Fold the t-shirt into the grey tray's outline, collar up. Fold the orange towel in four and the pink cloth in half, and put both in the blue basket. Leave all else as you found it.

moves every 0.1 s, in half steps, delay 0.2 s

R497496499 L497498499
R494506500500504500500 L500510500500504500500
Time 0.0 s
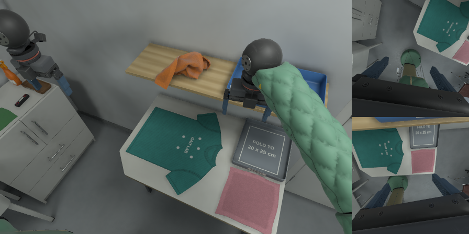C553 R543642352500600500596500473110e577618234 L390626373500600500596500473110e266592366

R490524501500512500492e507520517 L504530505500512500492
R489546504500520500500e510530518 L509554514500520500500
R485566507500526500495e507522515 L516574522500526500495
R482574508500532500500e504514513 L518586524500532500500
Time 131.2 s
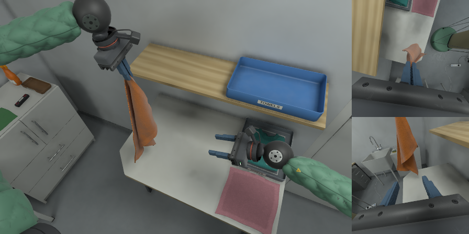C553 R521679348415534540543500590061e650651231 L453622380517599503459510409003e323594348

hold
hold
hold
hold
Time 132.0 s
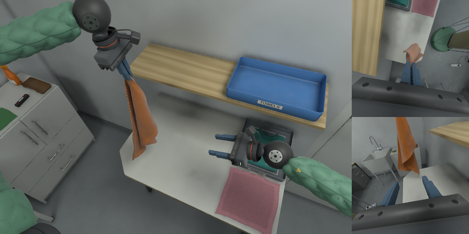C553 R521679348415534540543500590061e650651231 L453622380517599503459510409003e323594348

hold
hold
hold
hold
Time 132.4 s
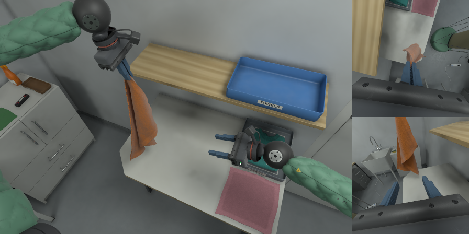C553 R521679348415534540543500590061e650651231 L453622380517599503459510409003e323594348

hold
hold
hold
hold
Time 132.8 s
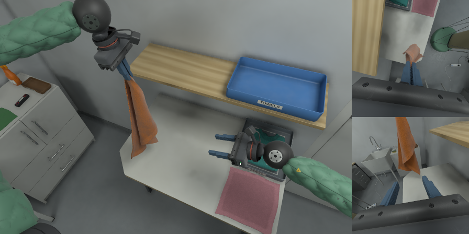C553 R521679348415534540543500590061e650651231 L453622380517599503459510409003e323594348

hold
hold
hold
hold
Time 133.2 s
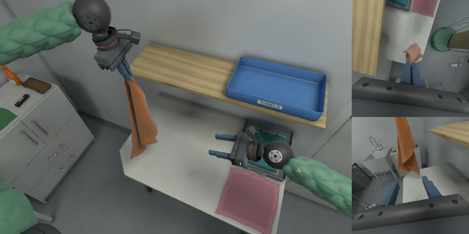C553 R521679348415534540543500590061e650651231 L453622380517599503459510409003e323594348

hold
hold
hold
hold
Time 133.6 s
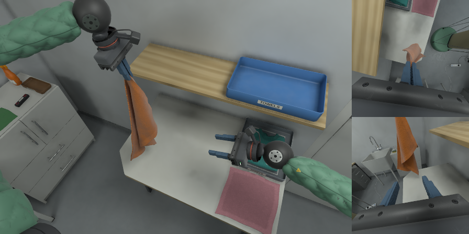C553 R521679348415534540543500590061e650651231 L453622380517599503459510409003e323594348

hold
hold
hold
hold
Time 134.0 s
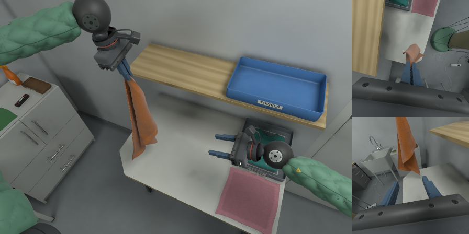C553 R521679348415534540543500590061e650651231 L453622380517599503459510409003e323594348

hold
hold
hold
hold
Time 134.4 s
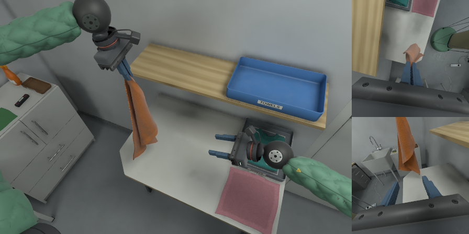C553 R521679348415534540543500590061e650651231 L453622380517599503459510409003e323594348

hold
hold
hold
hold
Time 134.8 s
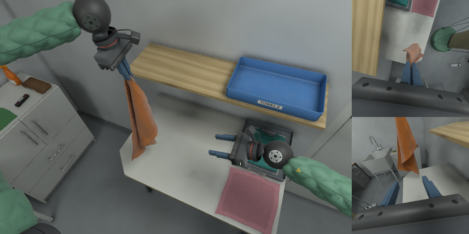C553 R521679348415534540543500590061e650651231 L453622380517599503459510409003e323594348

hold
hold
hold
hold
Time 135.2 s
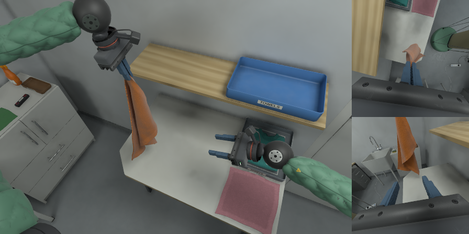C553 R521679348415534540543500590061e650651231 L453622380517599503459510409003e323594348

hold
hold
L501498496500506500500
R499498498500498500500 L501498496503514501500
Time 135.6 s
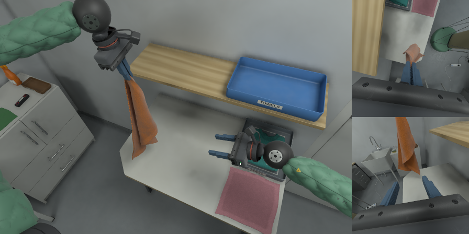C553 R521679348415534540543500590061e650651231 L453622380517599503459510409003e323594348

R497500499 L499500496503520503500
R496502499500496500500 L498502494503522503500
R496502501 L500502494503524503500
R496502501500498500500 L500502494504526505500e514496510
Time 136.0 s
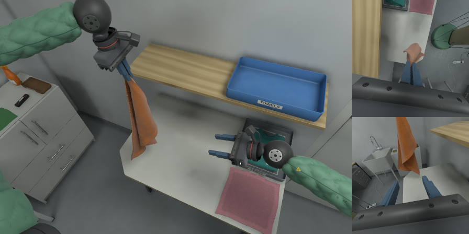C553 R521680348415534540542500591061e650651231 L453622380516599503450511414003e324594349

R496502501500496500500 L500502494504528505500
R496504501 L500502494503528503500
R496504501501498502500 L500504494503526503500
R496506501501496502500 L498506494503526503500
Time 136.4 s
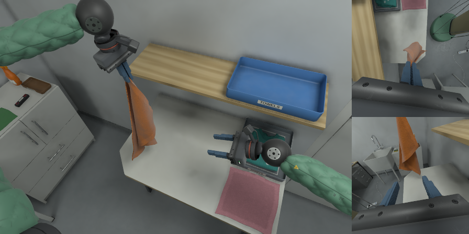C553 R520681349414534537539501592061e649653233 L453624379514599503434511426003e324595350

R496508501 L498506494503526503500e511498509
R494506502502496499503 L501506496503526503500
R494506502 L500506494503526503500
R494508502500496500500 L500506494501526504500
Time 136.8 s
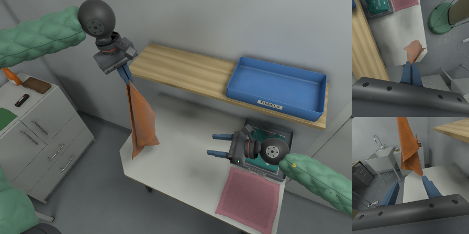C553 R519683350413534535537501593061e648656235 L452625379512599502422511438003e325595350

R494508502 L500506494501526504500
R495508504501496502500 L501506496503528503500
R495508504 L500506494503526503500
R494508502500496500500 L500508494501526504500e511498509
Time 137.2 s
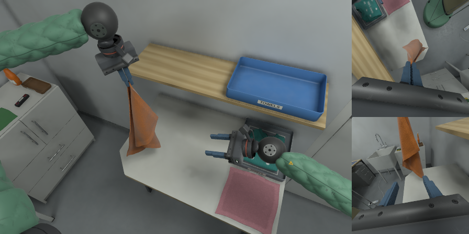C553 R518685351412534533535500594064e648658237 L452627378510600501411509455003e325597351

R494508500500496500500 L498508494501526504500
R494510502500496500500 L498506494503528501500
R495510504500496500500 L501506496503526501500
R495508504501496502500 L501508496501526504500
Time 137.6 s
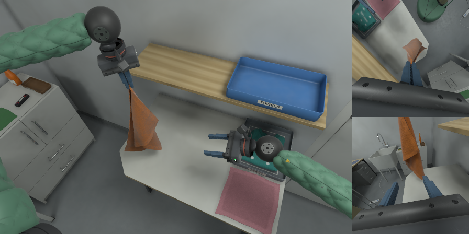C553 R516687352410533530532500595064e646661239 L452630378507600501403507477003e326597352

R494510502501496502500 L501508496501526504500
R494510502500496500503 L501508496501526504500
R494508502 L500506494501528502500e511500509
R496508501503498501500 L500506494501526502500
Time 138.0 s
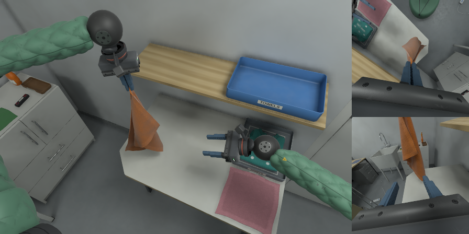C553 R515690354409532527529501596064e645665241 L452632377506600501400506497003e326599353

R496508501 L500506494501526504500
R496510501500498500500 L500506494501528504500
R494512502500496500500 L501506496501526502500
R495514504501496502503 L501508496501526502500
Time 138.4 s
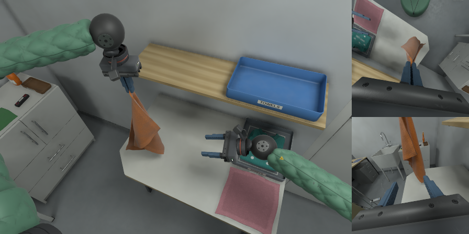C553 R514693355409532526527500596067e644667243 L452635377504600500402503517003e327599354

R493514504501496502500 L500510494501526502500
R493514504501496502500 L500510494501526502500e511502509
R491520505501496502500 L500514494501528502500e511502509
R487526506501494502500 L501518496501526502500
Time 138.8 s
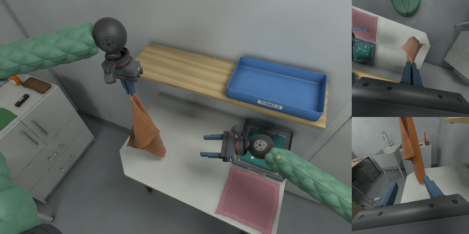C553 R513696356408531523525500597067e642670245 L451637377502600500406502535003e327601355

R481536512501490502500 L501532496501524502500
R475546519501488504500 L501544496501520502500
R471548520501488504500 L501552497500514500500
R471546516499490504500 L501552497500508500500e506518511
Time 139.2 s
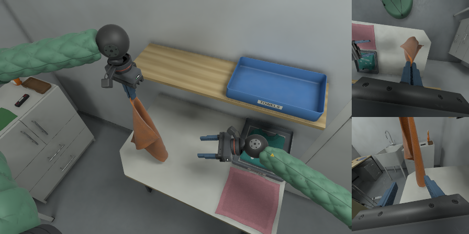C553 R509703359406530518519500598070e639676250 L451643376500600500416500554003e327603355

R478534511501492504500 L501540496e507510508
R485522507501494502500 L502526493
R492510502 L502512493
hold
